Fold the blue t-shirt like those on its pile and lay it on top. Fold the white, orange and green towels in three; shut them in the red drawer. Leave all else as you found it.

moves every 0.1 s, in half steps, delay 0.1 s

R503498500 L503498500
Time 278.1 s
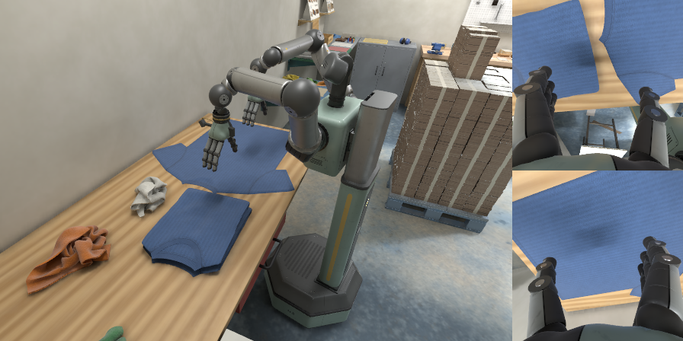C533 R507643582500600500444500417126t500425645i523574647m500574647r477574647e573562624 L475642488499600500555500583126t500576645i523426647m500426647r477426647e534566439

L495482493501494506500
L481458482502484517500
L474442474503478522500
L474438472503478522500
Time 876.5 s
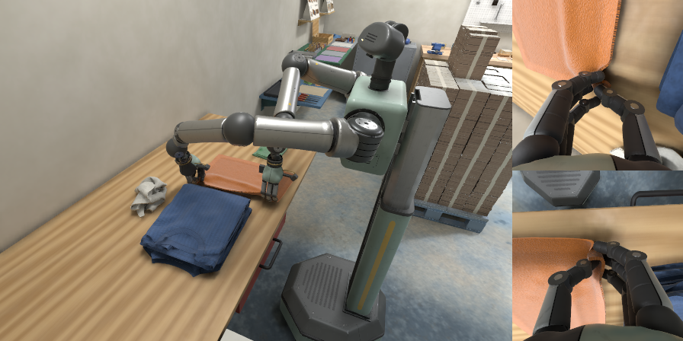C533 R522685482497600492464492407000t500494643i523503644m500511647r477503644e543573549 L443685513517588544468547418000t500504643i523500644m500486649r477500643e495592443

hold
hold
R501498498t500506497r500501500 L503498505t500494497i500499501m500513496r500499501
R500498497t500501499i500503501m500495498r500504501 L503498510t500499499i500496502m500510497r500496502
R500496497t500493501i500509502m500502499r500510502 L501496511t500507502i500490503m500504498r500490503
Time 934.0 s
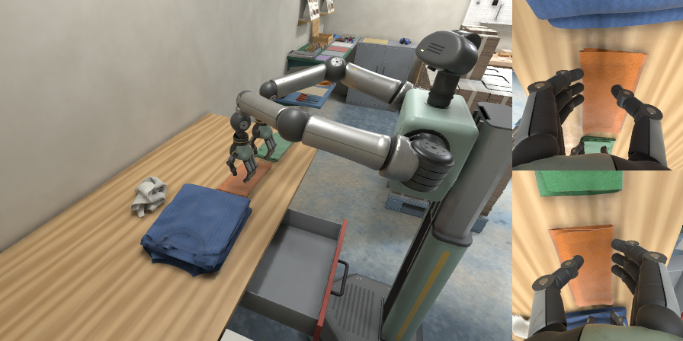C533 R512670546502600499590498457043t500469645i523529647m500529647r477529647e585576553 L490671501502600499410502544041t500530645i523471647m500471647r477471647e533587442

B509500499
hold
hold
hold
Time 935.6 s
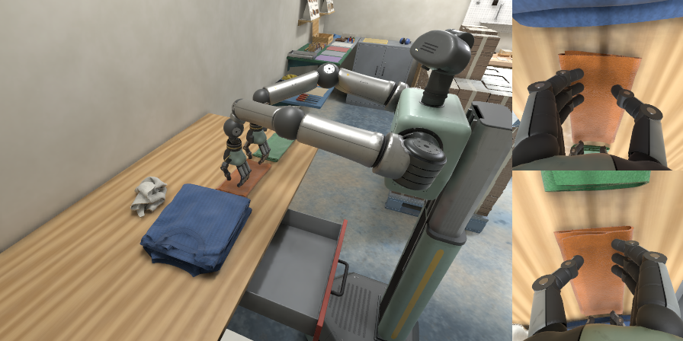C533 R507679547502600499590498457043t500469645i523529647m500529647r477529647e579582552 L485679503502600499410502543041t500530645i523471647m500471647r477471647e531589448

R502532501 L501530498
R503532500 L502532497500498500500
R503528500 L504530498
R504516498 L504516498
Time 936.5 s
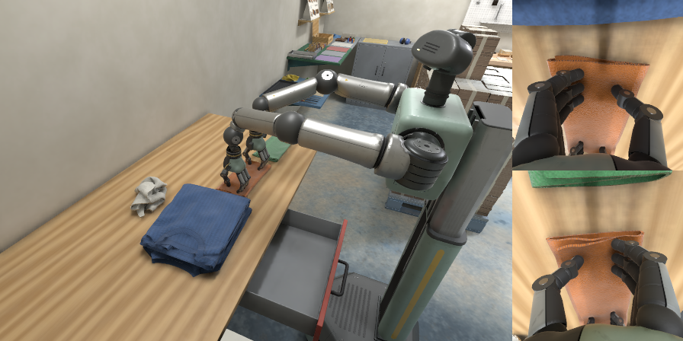C533 R506687548501600499590498457042t500469645i523529647m500529647r477529647e577589551 L484687503501600499410502543041t500530645i523471646m500472646r477471647e531593451

R504504498t500507498i500496499m500496499r500496499 L504504498t500493499i500503500m500503500r500504500
Rt500514496i500493498m500493498r500493498 L504504498t500487497i500506499m500506499r500507499
Rt500517495i500491498m500491498r500491498 Lt500483495i500509498m500509498r500509498
R503502500i500492499r500492499 Lt500485495i500509498m500509498r500509498
Rt500510497i500493499m500493499r500493499 Lt500488497i500508499m500508499r500508499
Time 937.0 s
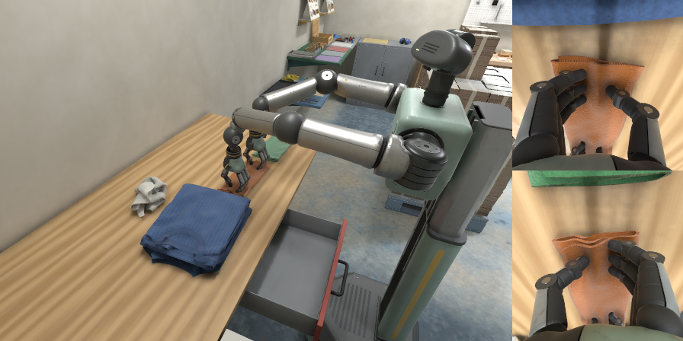C533 R506687548502600499590498457028t500478642i523524645m500524645r477524645e577589551 L484687503502600499410502543028t500522643i523475646m500476646r477476646e531593450

Rt500508498i500494499m500494499r500494499 Li500506499m500506499r500507499
Ri500494499m500494499r500494499 Lt500494499i500505500m500506499r500506499
Rt500506499i500494499m500494499r500494499 Lt500494499i500506500m500507499r500506499
Rt500506499 L503502500
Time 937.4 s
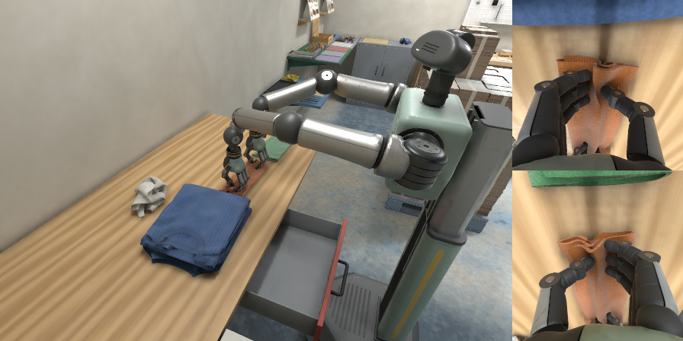C533 R506687548502600499590498457015t500486640i523518645m500519645r477518645e577589551 L484687503502600499410502543014t500513641i523482645m500481645r477482645e531593450

Ri500495499m500494499r500495499 Lt500496500i500504500m500505500
Ri500496500m500495500r500496500 Lt500498500m500503500r500503500
Rt500503500i500497500m500496500r500497500 Lt500500501i500501500r500502500
Rt500500501i500498500m500497500r500499500 Lt500501501m500502500
Rt500500501i500499500r500499500 Lt500502501r500501500
Rt500504499i500496499m500495499r500496499 Lt500499500r500502500
Rt500506498m500494499 Li500502500m500503500
Ri500495499r500495499 Lt500494498i500504499m500505499r500505499
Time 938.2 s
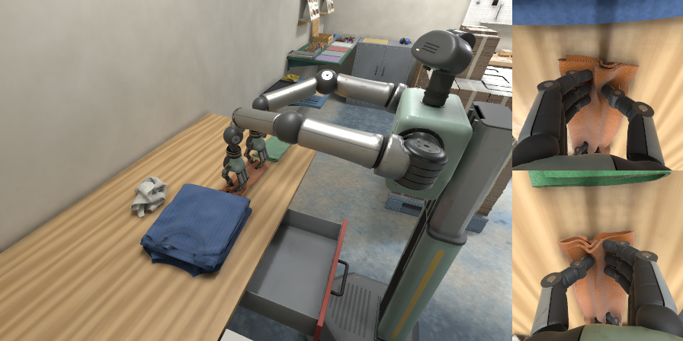C533 R506687548502600499590498457013t500487642i523515645m500518646r477516645e577589551 L484687503502600499410502543014t500514643i523484646m500483646r477483646e531593451

Lt500492498i500505499m500506499r500506499
Rt500506498m500494498 Lt500492497m500506498
Li500505499
Lt500493497i500505499m500507498r500506498
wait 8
R503498500 L504498498
R503492500 L504492498
R503486500i500496499r500496499 L501486498i500505499
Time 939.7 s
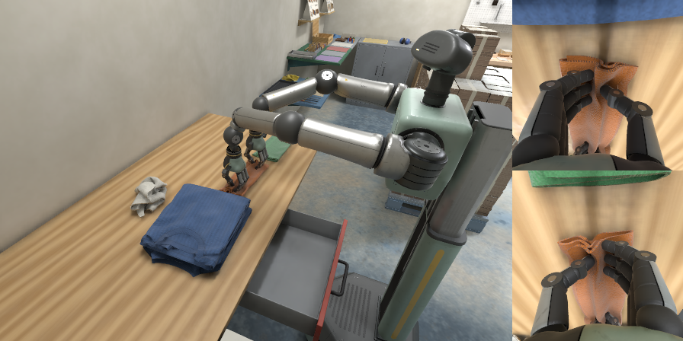C533 R506687548502600499590498457013t500487642i523515646m500517646r477515645e577588551 L484686503502600499410502543010t500513643i523486646m500485646r477486646e531593450

R504480498i500496499 L502480497t500492498
R506474499t500506498r500496499 L504474498
R506472499m500494498 L505472497m500506498r500504499
R504466498 L505468497t500492497i500504499m500507498r500504499
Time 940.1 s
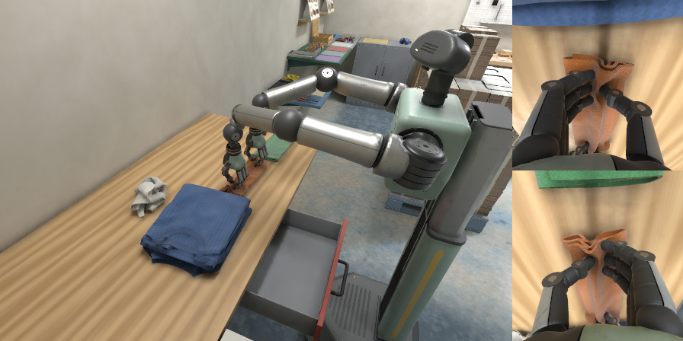C533 R506683548502600499590498457011t500488642i523513645m500517646r477513645e578586552 L484683503502600499410502543009t500512643i523488646m500485646r477488645e531591450

R503462500t500506498i500496499 L502464497r500505499
R504462501m500494499 L502460497
R504460501 L504458498m500508498
R506458499r500497499 L504458498t500492497e509470507
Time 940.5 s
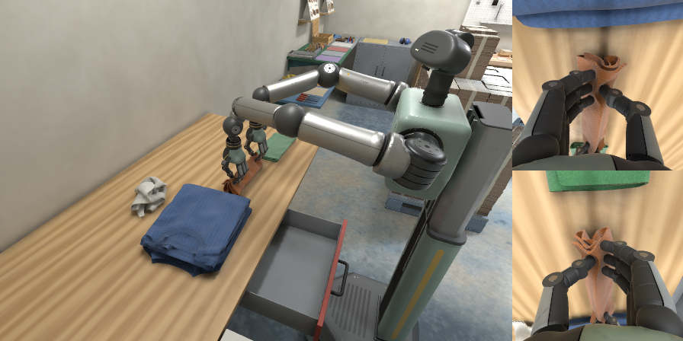C533 R506675548502600499590498457011t500488642i523513645m500516646r477513645e579581552 L484675503502600499410502543009t500511643i523488646m500485646r477489645e531586449

R504460498t500507498m500494498 L505462497i500504499
R504474498 L504474495
Ri500496499m500493498r500496499 Lt500491496i500505498r500504499
Lm500508497
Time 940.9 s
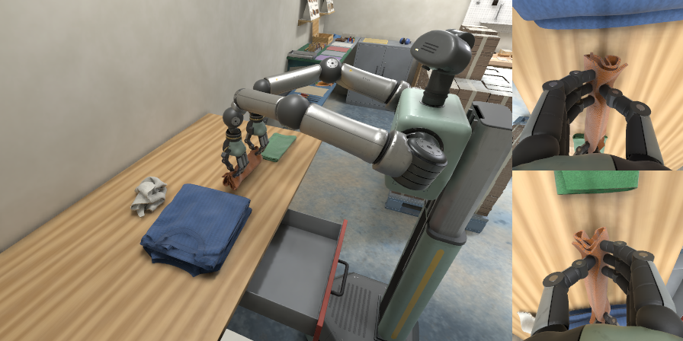C533 R507668548502600499590498457010t500488642i523512645m500516646r477512645e580577551 L484667503502600499410502543009t500512643i523489646m500485647r477489645e532580448

Rt500507497
Rt500508497i500496499
L504498498
hold
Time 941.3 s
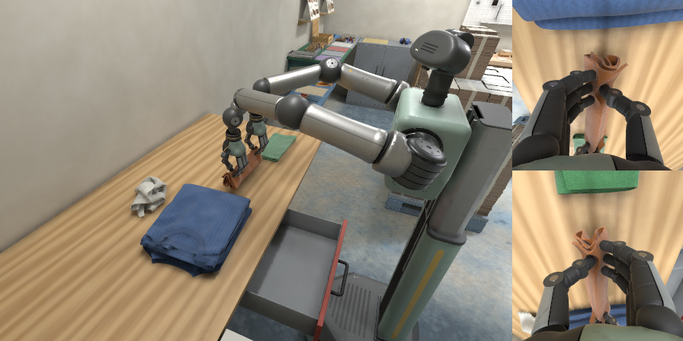C533 R506668548502600499590498457010t500488643i523512646m500516647r477512645e580577551 L484668503502600499410502543009t500512643i523489646m500485647r477490646e532580449

R506498499r500496499
R506498499i500495498m500492497
hold
R504498498
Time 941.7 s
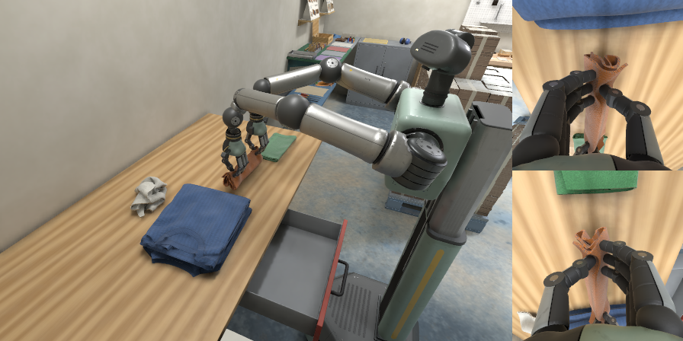C533 R507668547502600499590498457010t500488643i523512646m500516647r477511645e580577552 L484668503502600499410502543009t500512643i523489646m500485647r477490646e532580449

hold
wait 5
R531500494 L530500491
R558500488 L558502485e485478452
R568498485500498500500 L571500482e487472449
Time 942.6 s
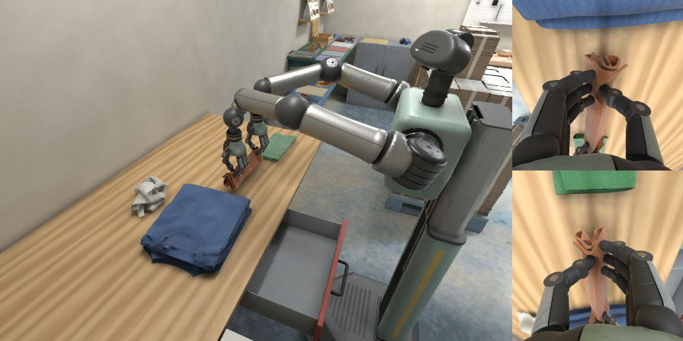C533 R509668547502600499590498457010t500488643i523511646m500516647r477511645e581576554 L486668503502600499410502543009t500512643i523489646m500485647r477490646e531579446

R568500485 L571498482
R565502486 L568500482
R562504486 L565504483
R562502486 L562502483
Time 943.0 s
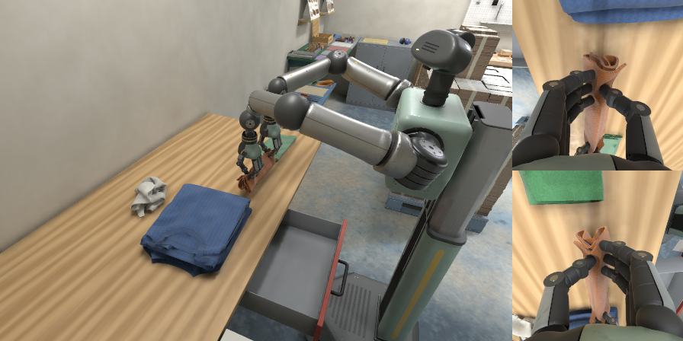C533 R523668544502600499590498457010t500488643i523511646m500516647r477511645e590572567 L501668499501600499410501543009t500512643i523489646m500485647r477490646e528574434

R565500486 L565500483500498500500e499488479
R565500486500498500500e529492528 L565500483e502480484
R564500487m500492498 L565500483e501486486
R564502484 L566502481e498496486
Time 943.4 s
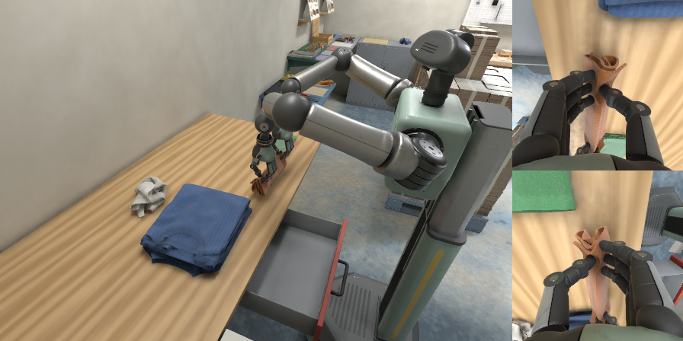C533 R537669541501600499591498458010t500488643i523511646m500516646r477511645e597571575 L515669496501600499409501542009t500512643i523489646m500485647r477490646e528572428

R562502486 L564502484e497502488
R562502486 L564502484e497504490
R562500486r500496499 L562502483e499502494
R564500484 L565502483498498499500e498502493
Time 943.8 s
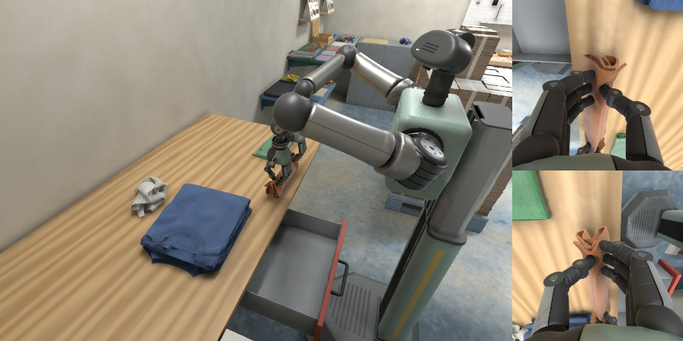C533 R549670538501600499591498458009t500488643i523511645m500515647r477511645e603570581 L527670493501600500409501542009t500512643i523489646m500485647r477490646e528571424

R562502486500498500500 L565500483e498502499
R562502486t500509497 L565502483e498500499
R562502486 L565502483
R562502486 L564502484
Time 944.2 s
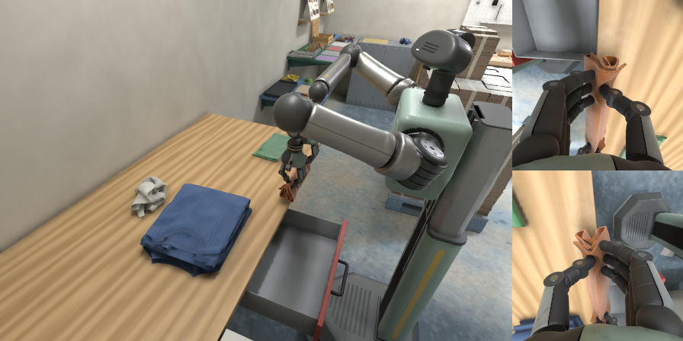C533 R564670534501600499591499459009t500488643i523511645m500515647r477511646e609570585 L543671489501600499409502541008t500512643i523489646m500485647r477490646e527571424

R562500486m500492497r500495498 L562502483
R564500484i500495499 L562502483
R560502486t500509496 L559502483
R537502492 L538500487
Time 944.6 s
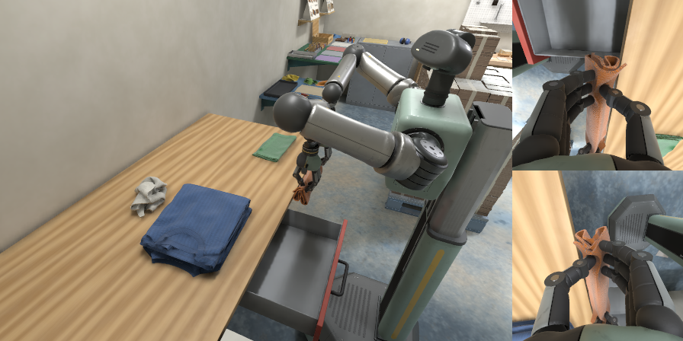C533 R578671531501600499591498459009t500488643i523511646m500515647r477511646e613571589 L557671486501600499409501541008t500512643i523489646m500485647r477489646e528571426

Rm500491497 L514500496
hold
hold
L500498497
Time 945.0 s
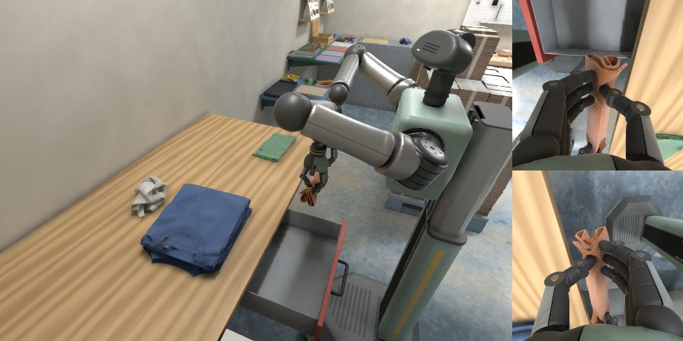C533 R582671530502600499591498459009t500488643i523510646m500515647r477511646e614571590 L562672485501600499409502541008t500512643i523489646m500485647r477489646e528572427

Ri500495498 L502498497500498500500 B499505500
B498515500
R501496496 B497527500
L496498489 B497539500
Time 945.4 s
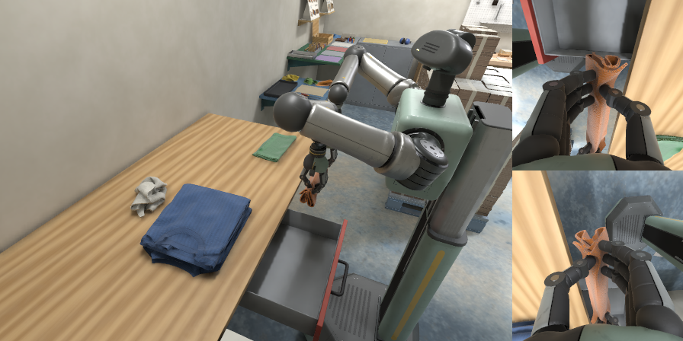C533 R582672529502600498591498459009t500488643i523510646m500515647r477511646e614571587 L562671483501600498409502540008t500512643i523489646m500486647r477489646e527572424

B496549501
B495556501
B494561501
B493562500
